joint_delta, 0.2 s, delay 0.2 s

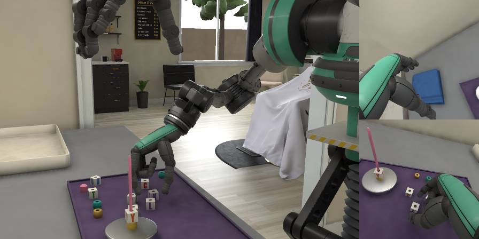R joints -10 51 -9 133 20 -66 75, 419 -228 50, 17 35 -92, 90 -44 0, 23, tips 15 20 125, 15 74 126, 6 43 73, -10 41 66, -22 39 59. L joints 83 7 -49 85 36 -107 50, 553 -13 335, 0 0 -100, -100 0 0, 96, tips 15 12 123, 21 -106 124, 4 -106 125, -13 -107 122, -28 -104 102. Torso joints 306. Camera 742 387 337, -52 -83 -20, -84 53 0

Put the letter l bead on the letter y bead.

R483507512504502506501499t500500500i500500500m500500501r500499500l501500501
